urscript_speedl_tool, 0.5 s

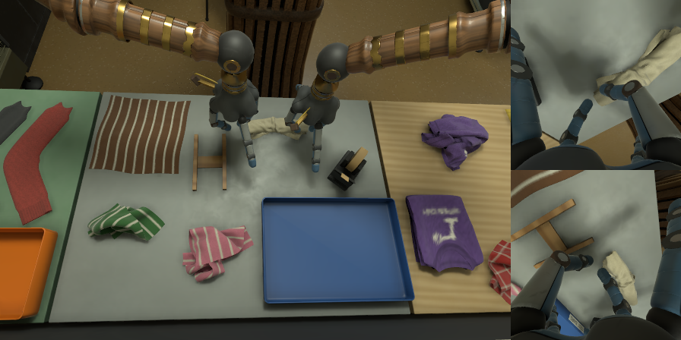R -14 714 435, 0 100 0, 93 0 38, 18, tips 0 -20 178, 143 0 160, 0 17 176, -144 0 159. L 210 740 446, 1 100 0, -99 1 -11, 26, tips 0 23 179, 146 0 157, 0 -23 179, -146 0 158. Base. Camera 800, 6 93 37, 100 -7 0

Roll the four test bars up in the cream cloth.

speedl(in_tool([-0.001, -0.001, 0.005, 0.00, 0.00, 0.00]), a=5) # right
rq_move(222) # right
set_thumb([0.000, 0.000, 0.000]) # right
set_index([0.000, 0.000, 0.000]) # right
set_middle([0.000, 0.000, 0.000]) # right
set_ring([0.000, 0.000, 0.000]) # right
speedl(in_tool([0.002, 0.015, 0.026, -0.01, 0.00, 0.08]), a=5) # left
rq_move(221) # left
set_thumb([0.000, 0.000, 0.000]) # left
set_index([0.000, 0.000, 0.000]) # left
set_middle([0.000, 0.000, 0.000]) # left
set_ring([0.000, 0.000, 0.000]) # left
set_base([0.000, 0.000, 0.000])
